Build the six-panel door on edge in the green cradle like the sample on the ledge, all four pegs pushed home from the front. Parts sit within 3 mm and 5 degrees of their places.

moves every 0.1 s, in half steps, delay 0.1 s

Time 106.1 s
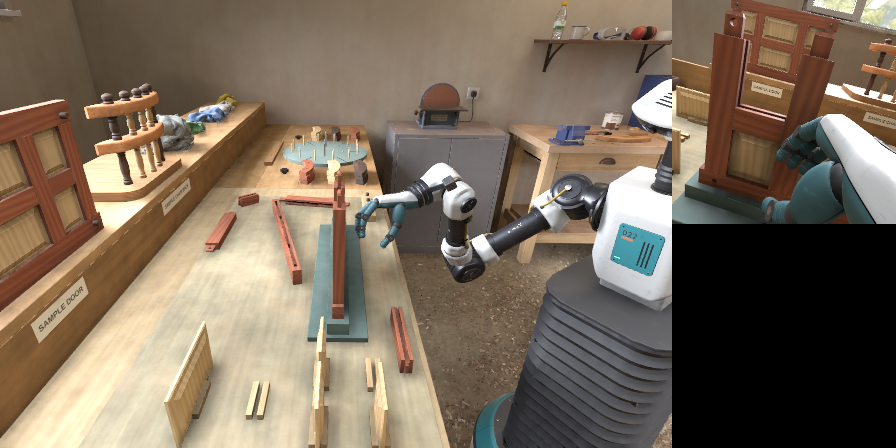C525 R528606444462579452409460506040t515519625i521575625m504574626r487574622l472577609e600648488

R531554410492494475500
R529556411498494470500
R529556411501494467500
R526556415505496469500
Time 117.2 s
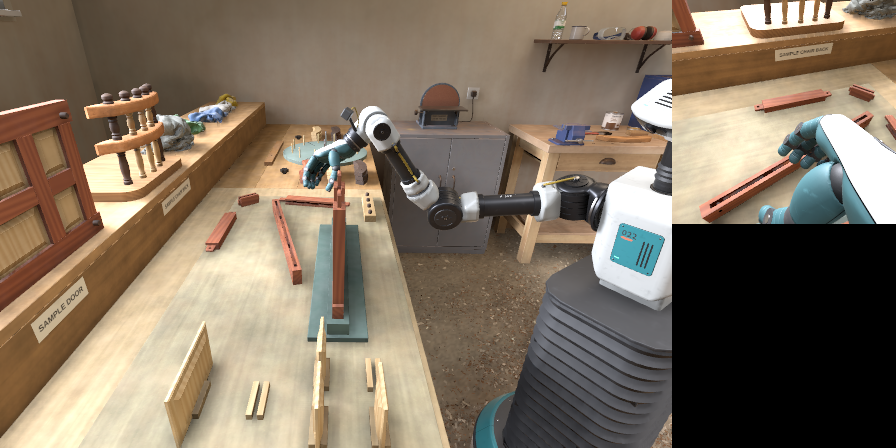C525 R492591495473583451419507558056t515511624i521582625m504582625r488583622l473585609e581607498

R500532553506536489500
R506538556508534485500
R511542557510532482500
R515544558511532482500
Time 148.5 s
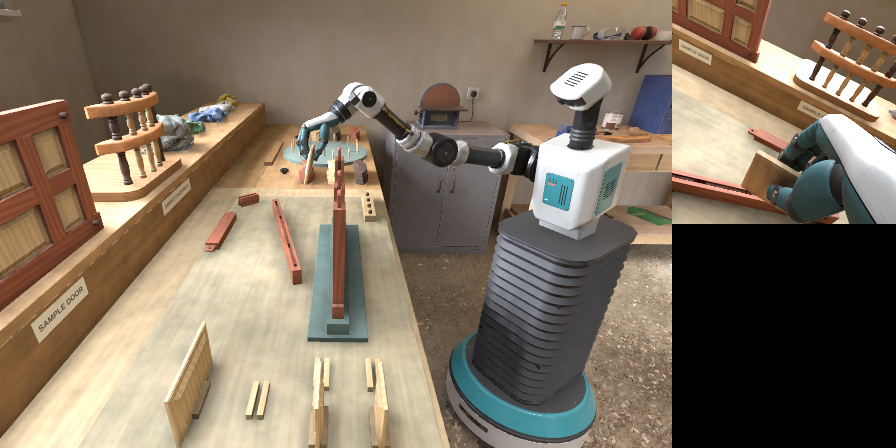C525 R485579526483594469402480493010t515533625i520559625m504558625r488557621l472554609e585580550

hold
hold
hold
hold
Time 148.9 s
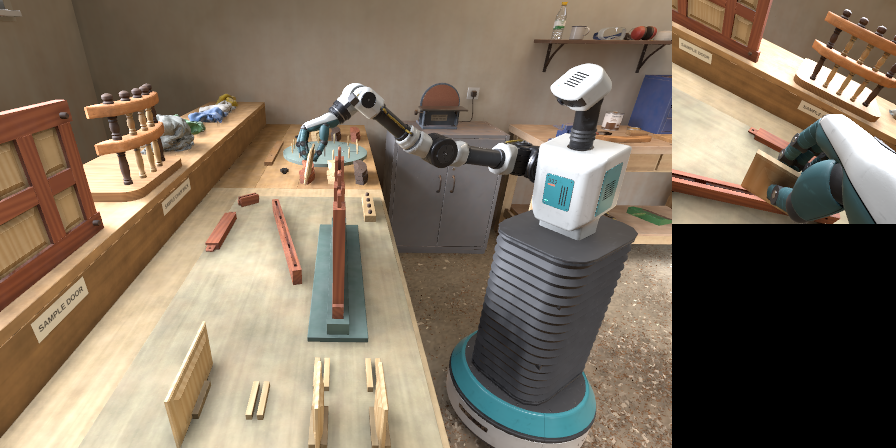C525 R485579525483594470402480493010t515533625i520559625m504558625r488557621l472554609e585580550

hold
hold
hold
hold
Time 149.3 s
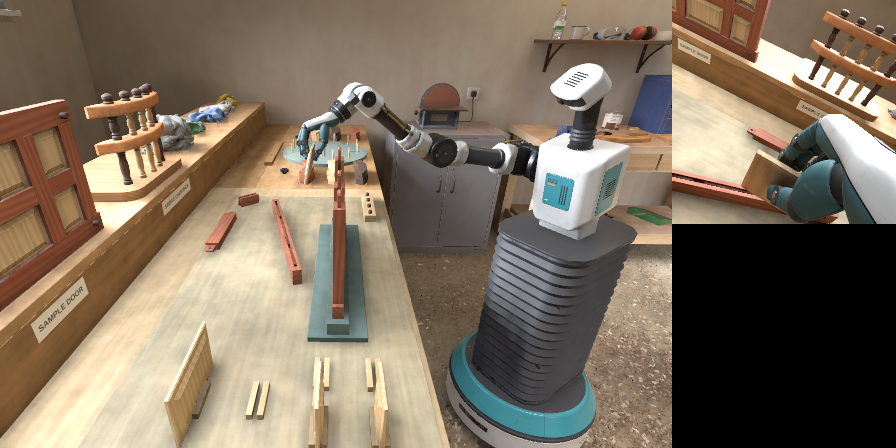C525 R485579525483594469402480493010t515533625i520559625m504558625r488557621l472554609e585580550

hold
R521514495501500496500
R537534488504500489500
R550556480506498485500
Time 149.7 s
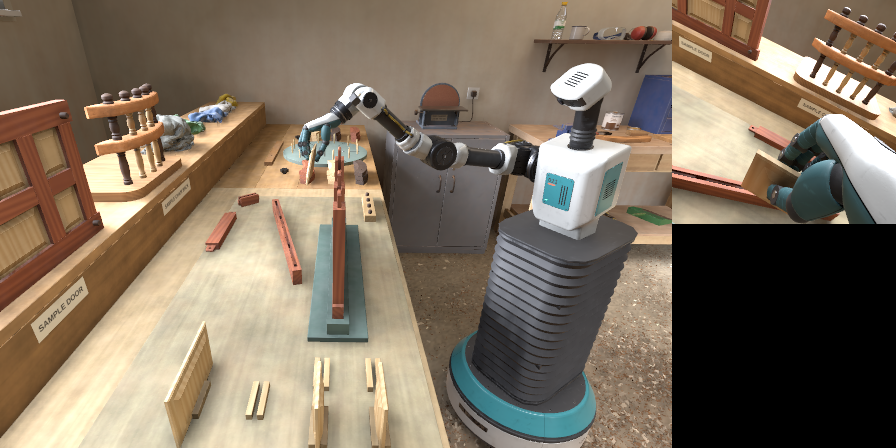C525 R487581525485594470402482493010t515533625i520559625m504558625r488557621l472554609e585582550

R557560477504498483500
R563566474504498483500
R563564474504498485500
R555558474502498488500
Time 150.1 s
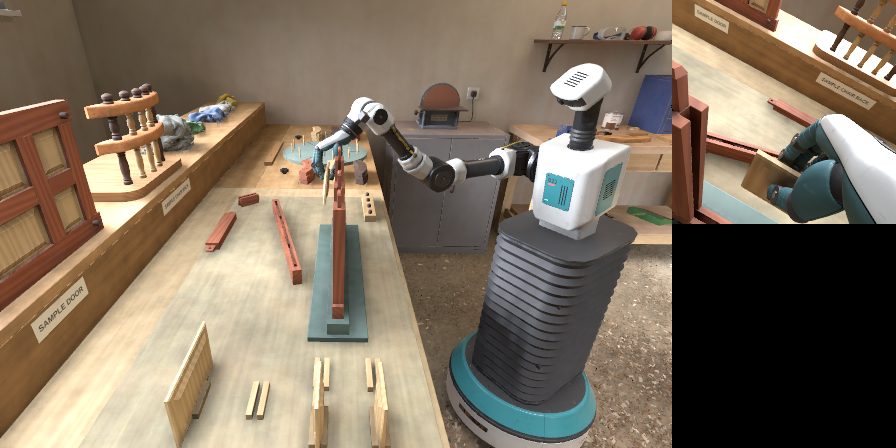C525 R498595520496596473401493492010t515533625i520559625m504558625r488557621l472554609e585599547

R547552473501498490500
R530540471
R514526474t497522492i501487495m501491496r499498499
R506510483
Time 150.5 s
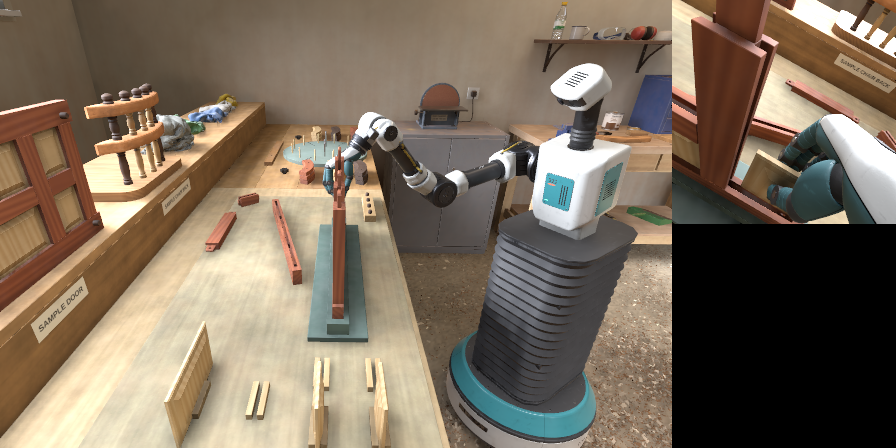C525 R506605515501596473400499491010t515533625i520559625m504558625r488557621l472554609e588611545

hold
R502496500i499489496
hold
R504494499502500500500
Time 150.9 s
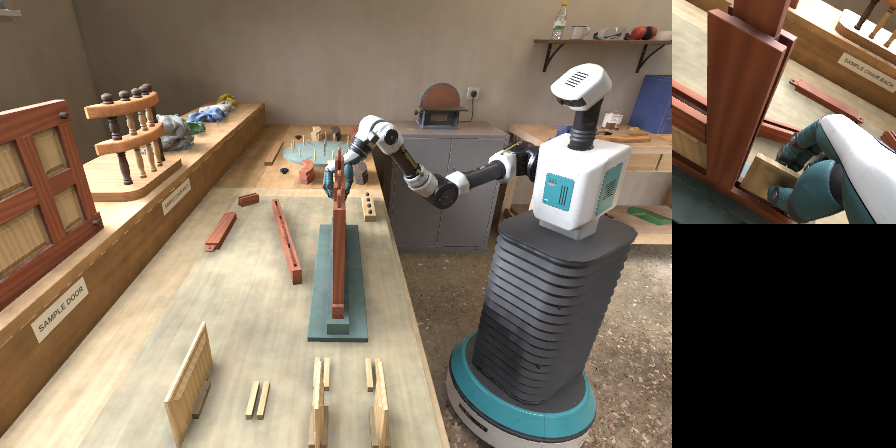C525 R506607513501596473400499491011t514533625i522558625m504558625r486558622l472554609e589612543

hold
R504496499500500500500
R502496498500502498500
R501496496503508493500
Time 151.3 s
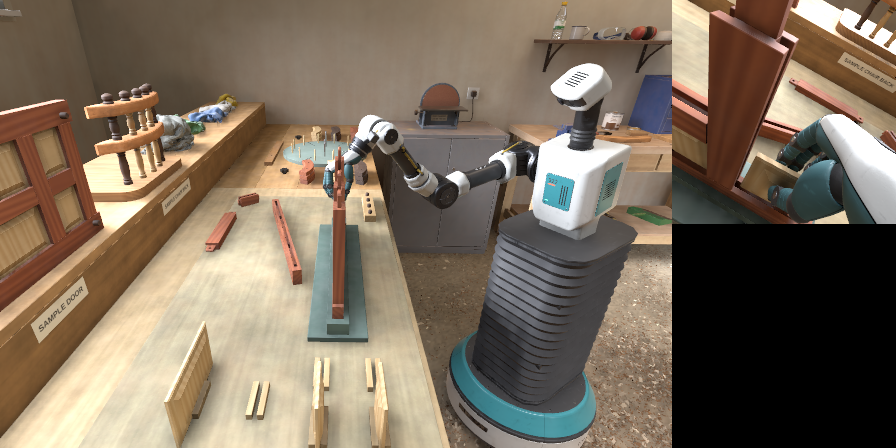C525 R506607513502596474400500491011t514533625i521558625m504558625r486558622l472554609e589612543

R501494496503510493500t499523492r501497499
R503494495
hold
hold
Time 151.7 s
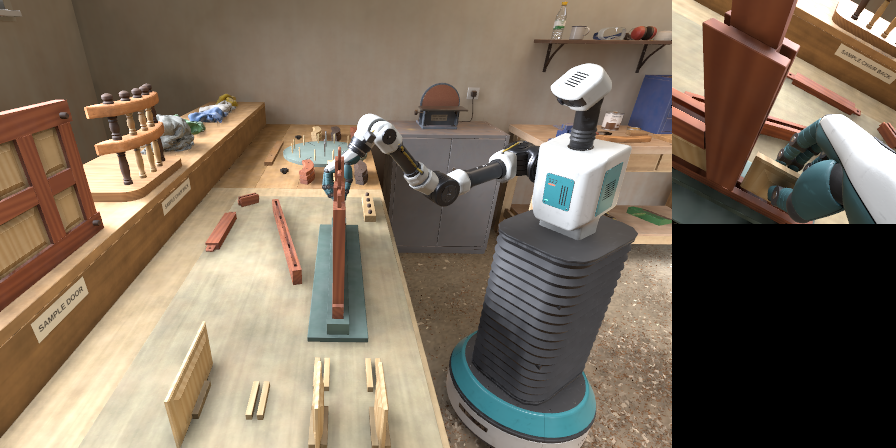C525 R506606513504597475400503496011t514533625i521558625m504558625r487558622l472554609e589609542

hold
hold
hold
Rt500523492
R504494497
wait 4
R502498502500498500500
R503500504
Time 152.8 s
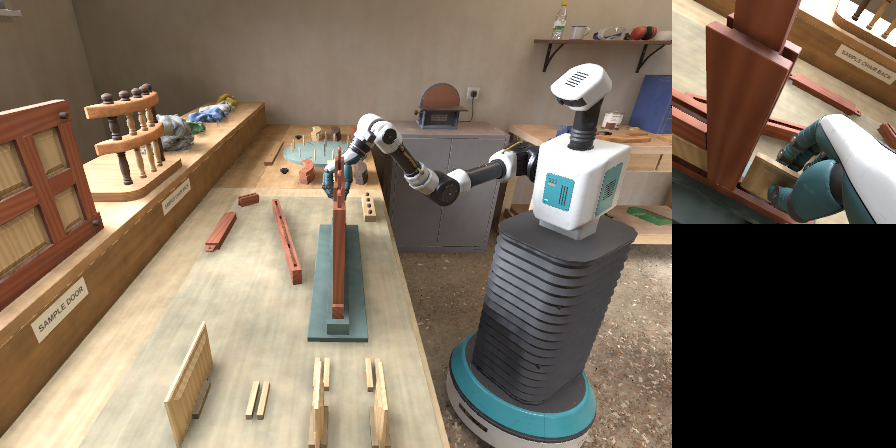C525 R506606512504597475400503496011t514533625i521559625m504558625r487558622l472554609e589609541

R502502502500498500500
R504504499
R504508497t501523492
R504508497
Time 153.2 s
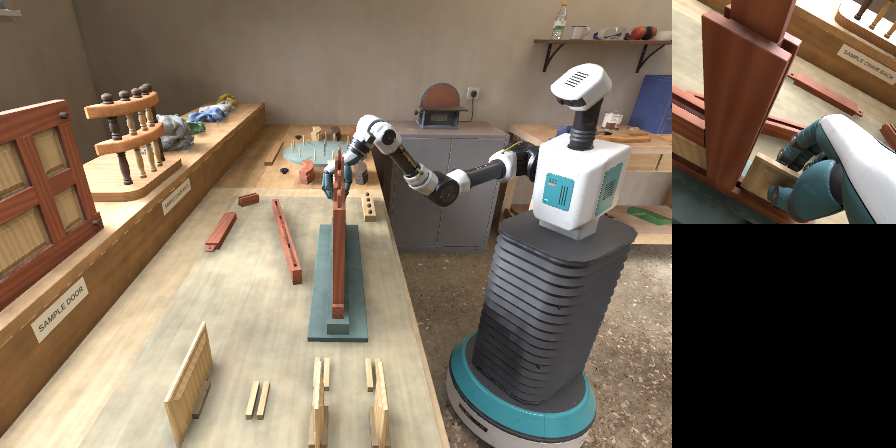C525 R506608513504597475400503494011t514533625i521559625m504558625r487558622l472554609e589610542

R505504495
R505498491
R504496487
R504496487
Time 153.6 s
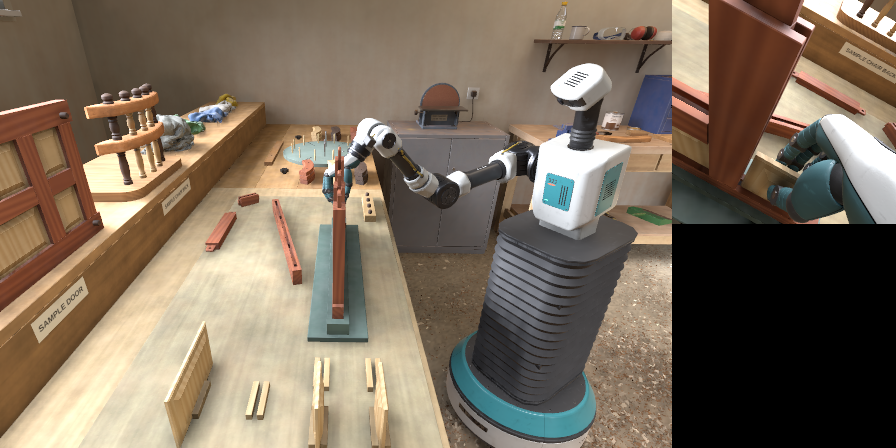C525 R506609511504597475400503494011t515533625i521559625m504558625r487558622l472554609e589611541

R502498490
R503500493
R504502497
hold
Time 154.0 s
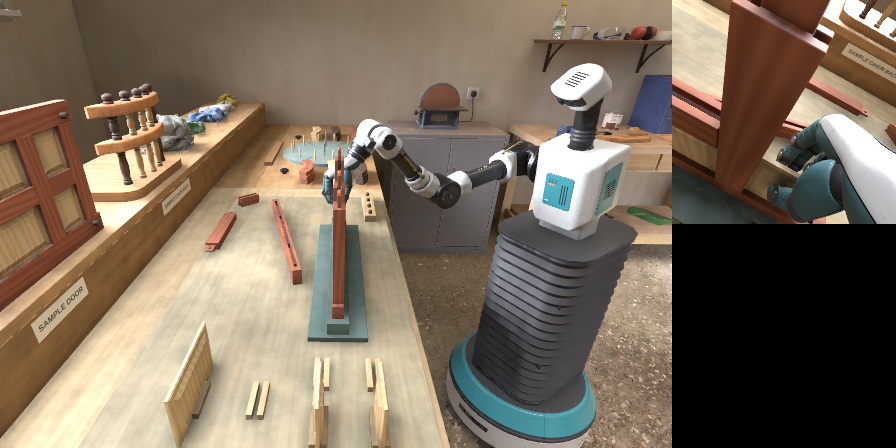C525 R506610510504597475400503494011t515533625i521559625m504558625r487558622l472554609e590611541

hold
Rt500513496i500494498m500495498r500498499
Rt500501500i500499500m500499500r500499500
Rt500498500i500502500m500502500r500502500l500502500
Rt500496500i500504500m500504500r500505500l500505500
Rt500493499i500509500m500510500r500512500l500512500
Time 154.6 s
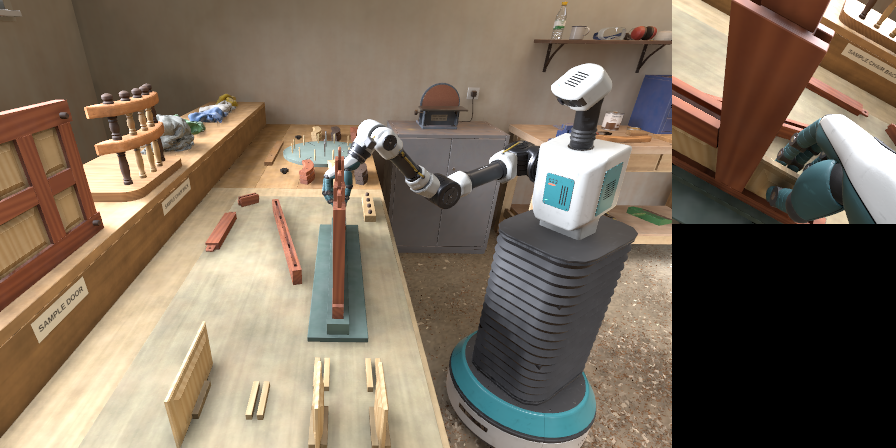C525 R506610510504597475400503494013t515531625i521559625m504559626r487558622l472554609e590611541

Ri500509500r500509500l500510500
Rt500497499i500505500m500505500l499511500
R504496499i500501500r501501500l500506500
R502486502t500501500
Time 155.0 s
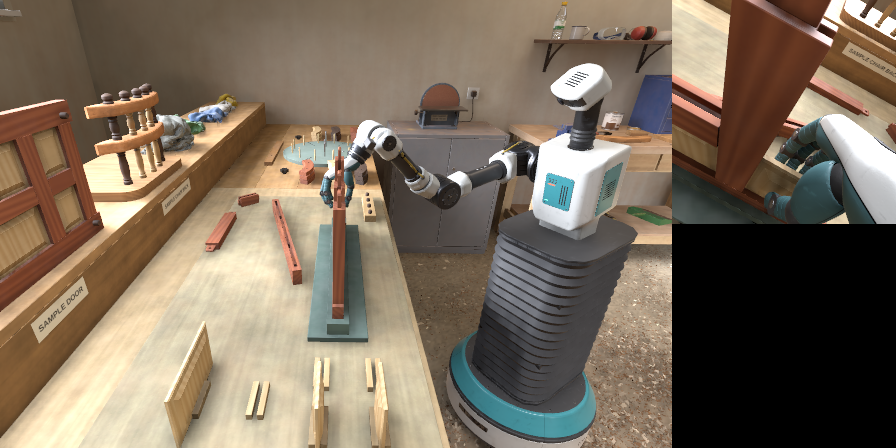C525 R506610510504597475400503494028t515525624i521568625m504568626r487568622l472568609e590611541

R503464506
R503442510
R504432512t500501500
R498438516498504500500t500494500i500506500m500507500r500507500l500507500
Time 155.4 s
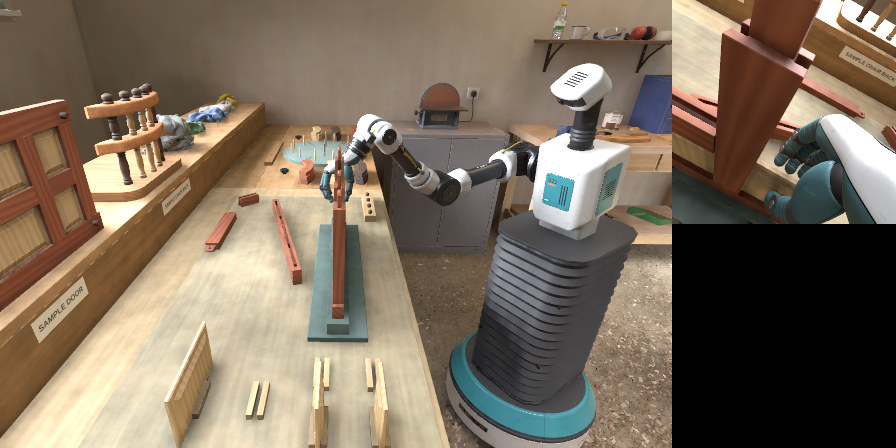C525 R506605511504597475400503494027t515525624i521568625m504568626r488568622l472570609e589607540

R483452525492512503500
R469472535489522508500
R460486542485528510500
R459500549485530510500
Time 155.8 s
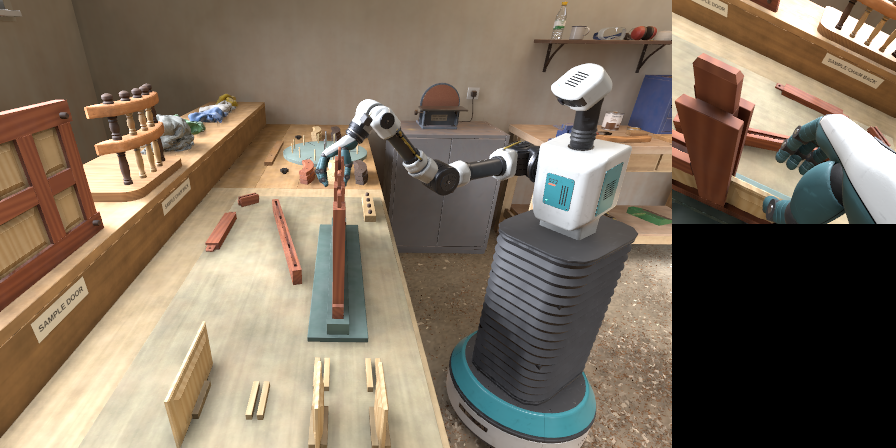C525 R501595517498595469400500505039t515520624i521573625m504574626r488575622l472576609e586600544

R458512555485532508500
R457526561487532506500
R460540569488534504500
R464548572492534501500
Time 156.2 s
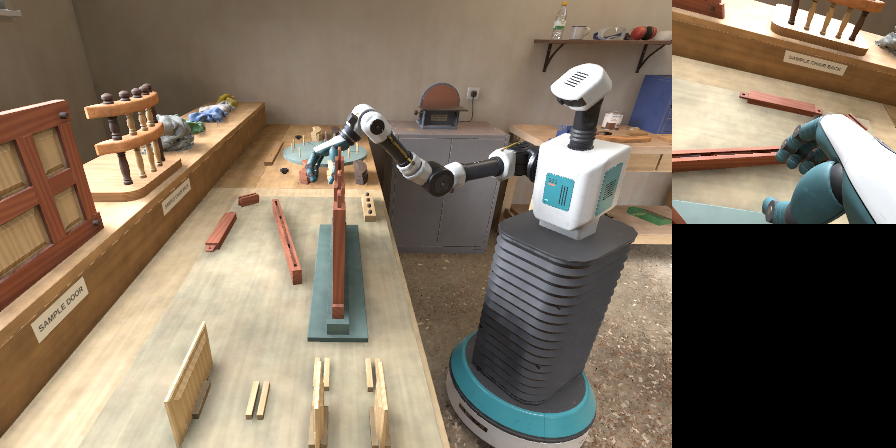C525 R492598526487592462403497525039t515520624i521574625m504575626r488575622l472577609e585604549

R469554575492534499500
R473556577493532497500
R477558578493532497500
R481556574495530497500
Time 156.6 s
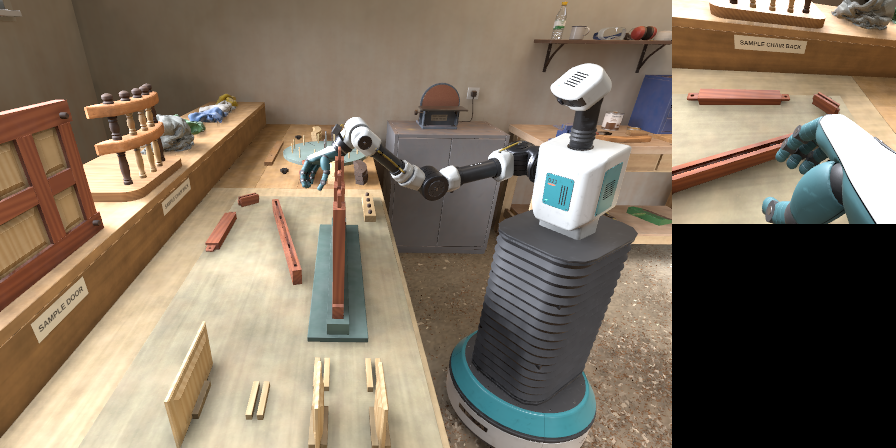C525 R484610542479589461412500547039t515520624i521574625m504575626r488575622l472577609e584610557

R485550565495526497500
R491534548497518496500
R498516525
R503502504500502500500
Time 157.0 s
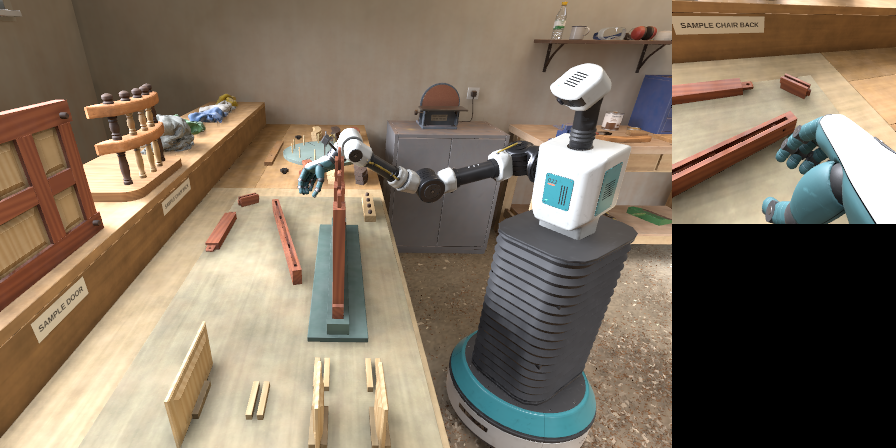C525 R480620556474589462422504562039t515520624i521574625m504575626r488575622l472577609e584614563

hold
hold
hold
B504495500
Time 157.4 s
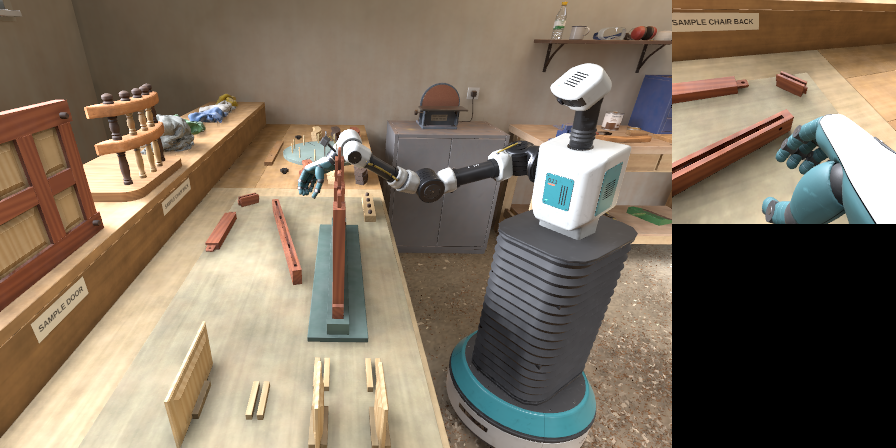C525 R479621556474589462422504563039t515520624i521574625m504575626r488575622l472577609e584615563

B510486500
R500498502 B518474500
B526464500
B532456501
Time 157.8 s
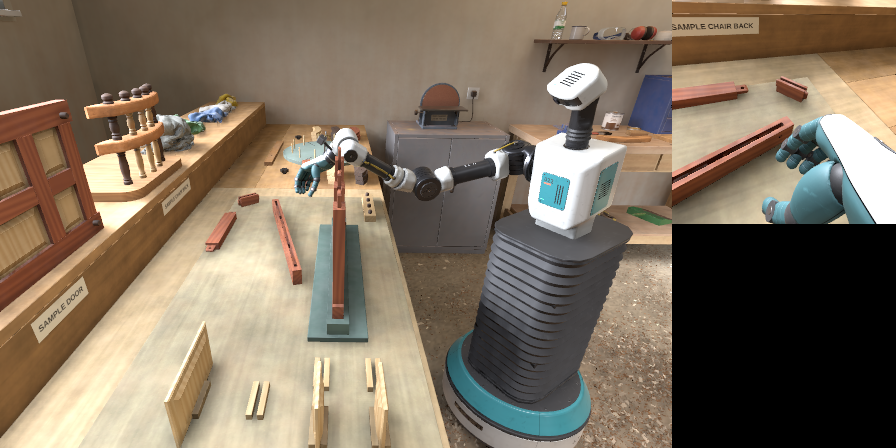C525 R474620558474589462422504563039t515520624i521574625m504575626r488575622l472577609e578614566

B536451501
B538449500
B538448500
B536450501
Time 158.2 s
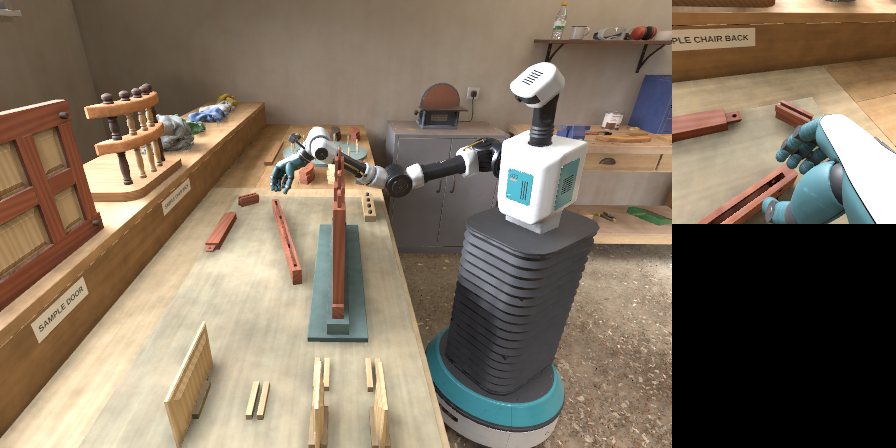C525 R447621569474589462422504563039t515520624i521574625m504575626r488575622l472577609e548615577

B533454501
B527462500
B521472500
B513483500
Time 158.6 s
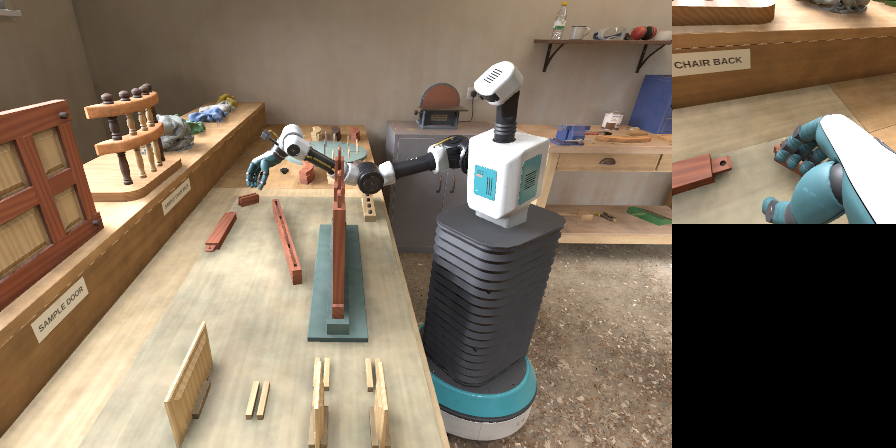C525 R428621576474589462422504563039t515520624i521574625m504575626r488575622l472577609e533615583

hold
hold
hold
hold
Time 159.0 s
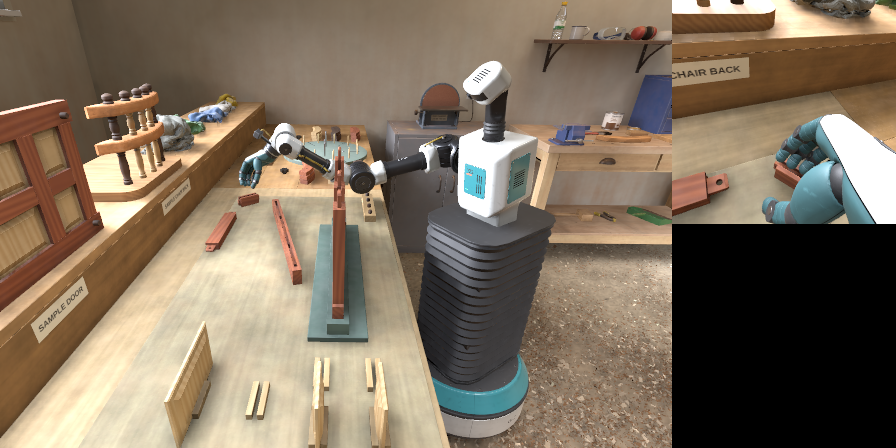C525 R423621577474589462422504563039t515520624i521574625m504575626r488575622l472577609e527615585

hold
hold
hold
hold
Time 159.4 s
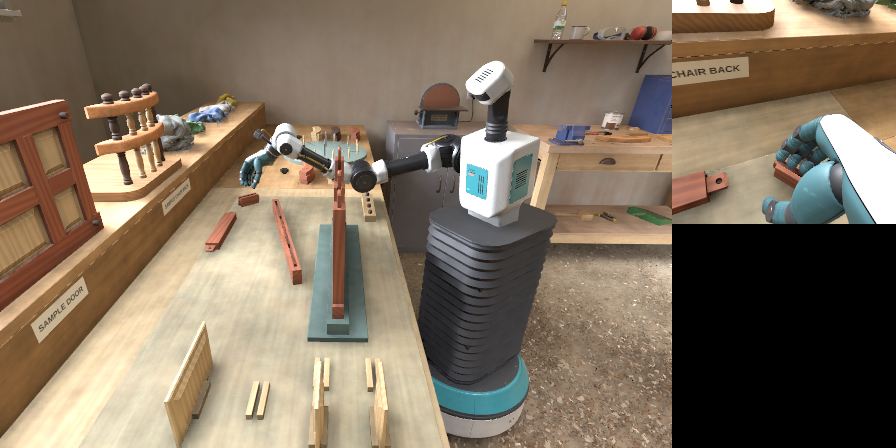C525 R423621577474589462422504563039t515520624i521574625m504575626r488575622l472577609e527615585

hold
hold
R503498504
R503508518502508502500
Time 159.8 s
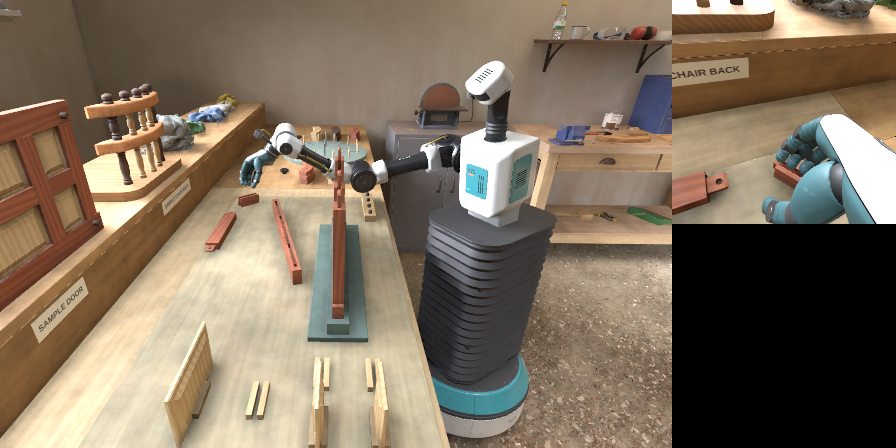C525 R423621577474589462422504563039t515520624i521574625m504575626r488575622l472577609e527615585

R502518538503514504500
R501528550503520504500
R500532557503520504500
R501530546503518504500
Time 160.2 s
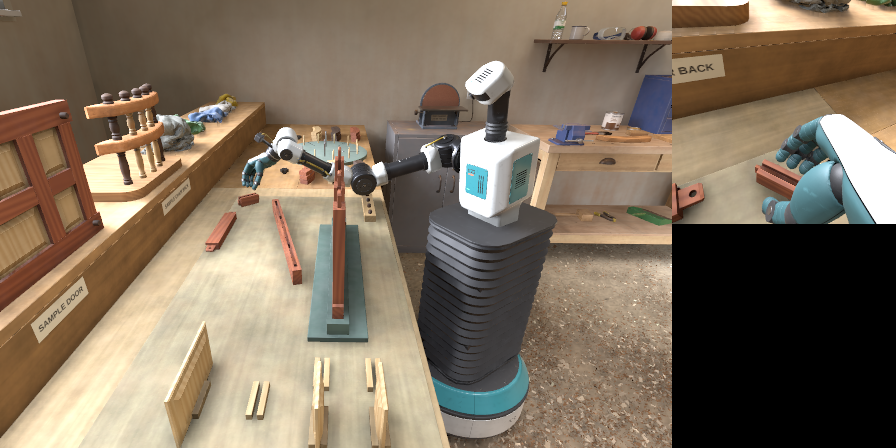C525 R423626585469589466429502571039t515520624i521574625m504575626r488575622l472577609e528618588

R503522532501514504500
R504510516
hold
hold
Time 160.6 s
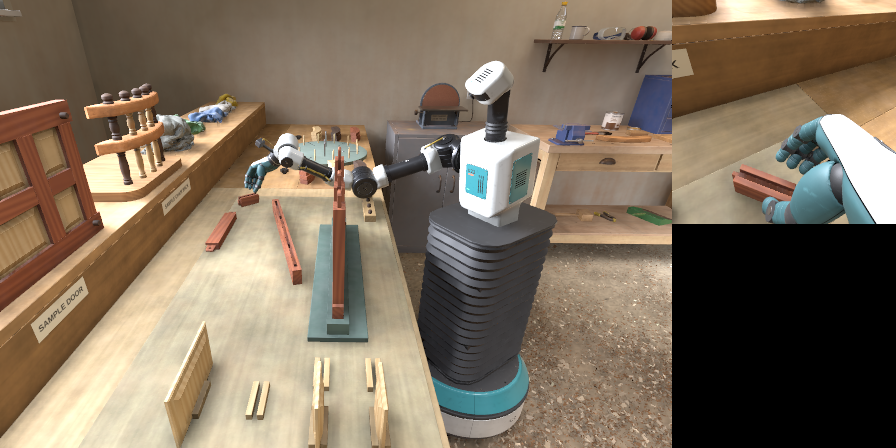C525 R422630591464588469435500576039t515520624i521574625m504575626r488575622l472577609e529623591

R502498500
hold
hold
R497514490
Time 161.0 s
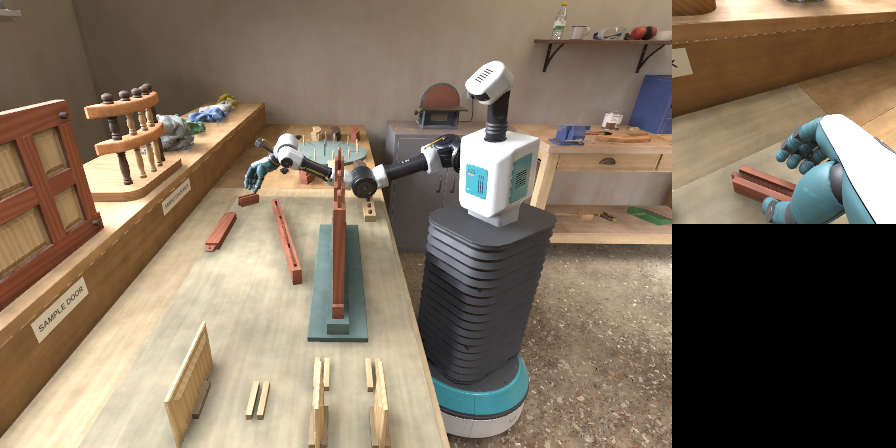C525 R422631592464588469435500576039t515520624i521574625m504575626r488575622l472577609e529623591

R487534484500502500500t500501500m500499500r500496500l500497500
R485542480t501505500i500498500m500498500
R488534486t500503500i500497500m500496500l500497500
R495518493t500505499m500498499
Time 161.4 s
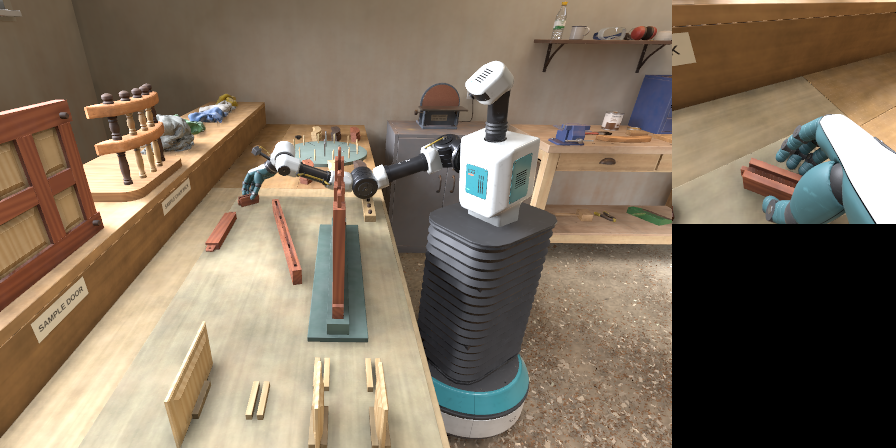C525 R419638589465588470435500576036t515522624i521573625m504573626r488572622l472574609e529622589

Rt500499500i499500500m500499500
Rt500499500i500499500m500499500
Rt500503500i500494500m500494500r500494500l500494500
Rt500511500i500488500m500488500r500488500l500488500
Ri500488500m500488500l500488500
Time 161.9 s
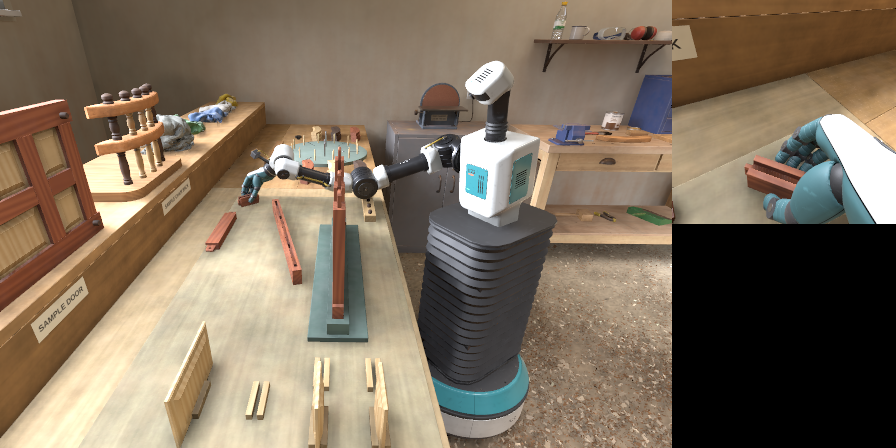C525 R418639588464588470435500576029t515524624i521568625m504568625r488568622l472571609e529622588

Rt500509500i500494500m500495500r500495500l500494500
Rt500503499i500499499m500500499l500497500
Rt500509497i500497498m500500498r500499499
Rt501513495i499494497m500498498r500498499
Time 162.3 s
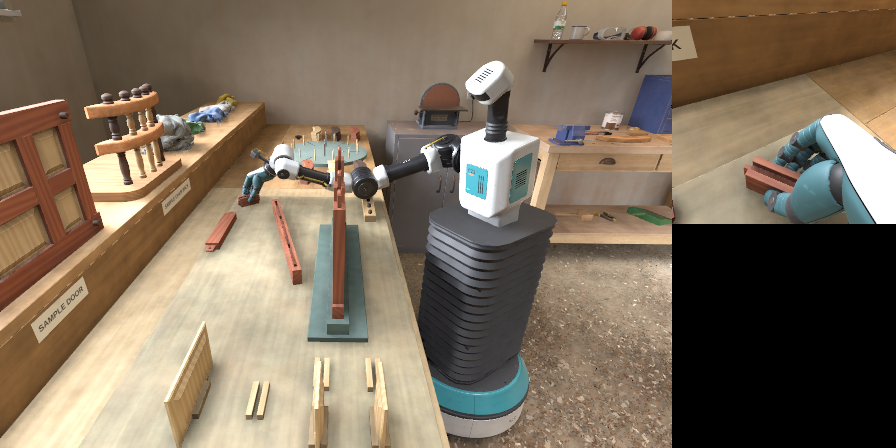C525 R418639588464588470435500576021t515527625i521563626m504563626r487562622l472562609e529622588

hold
R504494499t500513496i500492498m500496499r500499500l500498500
R504490499503494504500
R504486499505488505500i500491498
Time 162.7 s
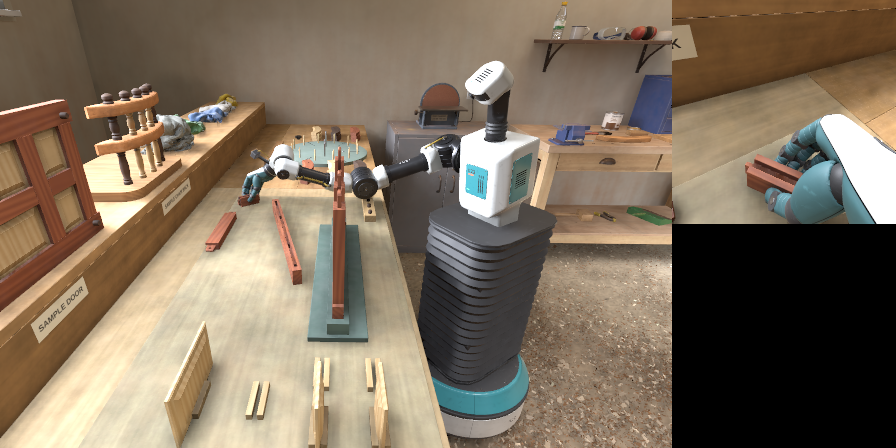C525 R418640588464588470435500576019t516529624i521564625m504563625r487562622l472560610e529622588

R504478499r500498499
R504470499
R504462501
R504458501
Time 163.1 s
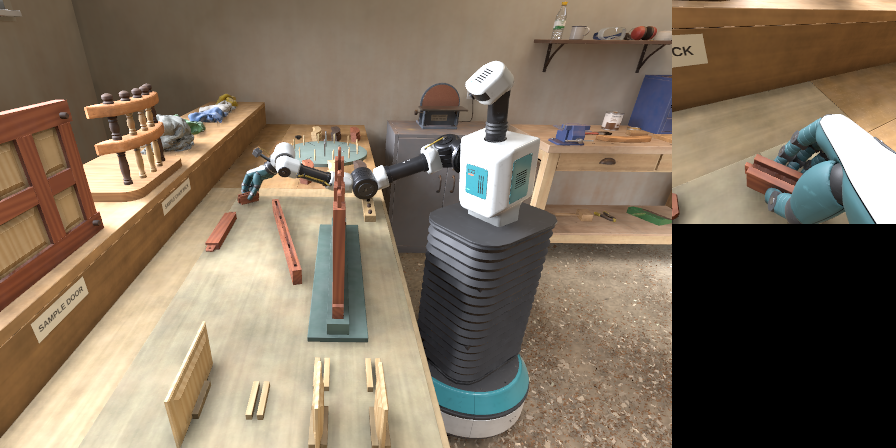C525 R418636588464588470432497573019t516529624i521563626m504563625r487562622l472559610e529622589

R504462499
R504472499
R504484499
Rt498512497l501499499
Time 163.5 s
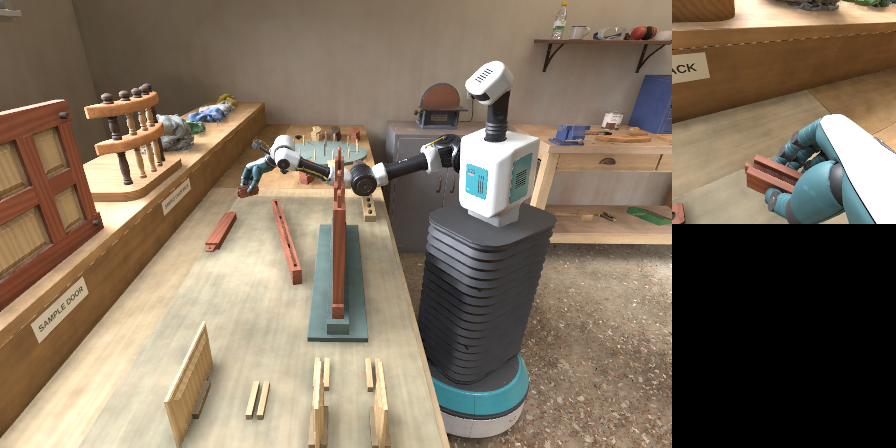C525 R418630588464588470432497573019t516529624i521563626m504563625r487562622l472559610e528619588

hold
hold
R511474506498496500500
R518450513498492500500
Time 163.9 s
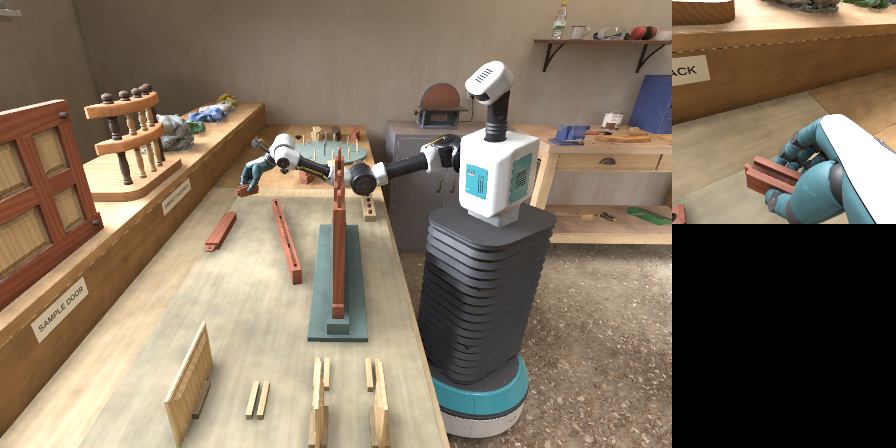C525 R418629588464588470432497573020t515528624i521563625m504562625r487561621l472559609e528619588

R525426520498488500500t499514496i500493498r501499500l501500500
R530418522498486500500
R532414524498484502500
R534416523498482502500
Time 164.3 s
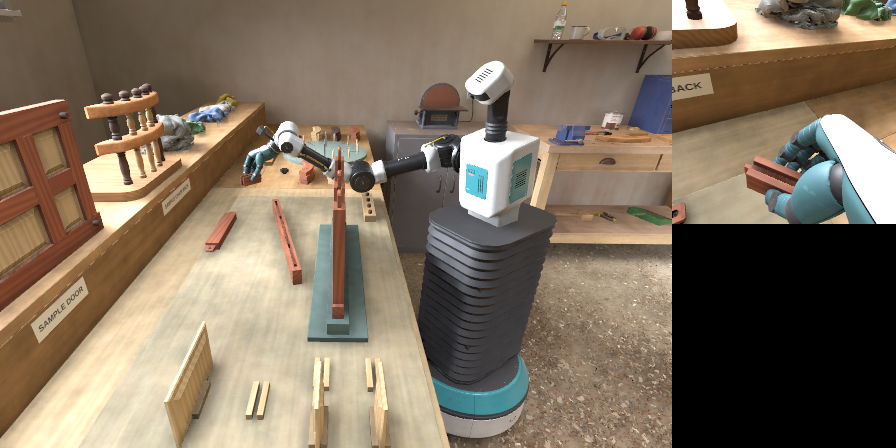C525 R422617592466588466426498568019t515528624i521563625m504562625r488562622l473560609e527617593

R529424520499484504500
R527434516499488504500
R517462508500492502500t499513497l499500500
hold
